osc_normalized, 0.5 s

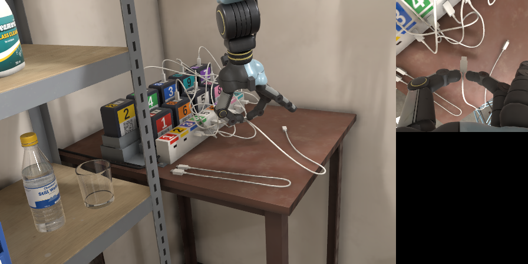R 559 -153 89, 7 -22 -97, -73 -68 10, 8, tips 0 -14 157, 30 124 158, 0 18 160, -30 126 156. Base. Camera 191 822 484, 43 -82 -37, -90 -43 -9

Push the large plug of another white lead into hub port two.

[0.410, 0.478, 0.048, 0.230, 0.297, 0.343, 1.00, 0.000, 0.000, 0.000, 0.000, 0.000, 0.000, 0.000, 0.000, 0.000, 0.000, 0.000, 0.000, 0.000, 0.000, 0.000]
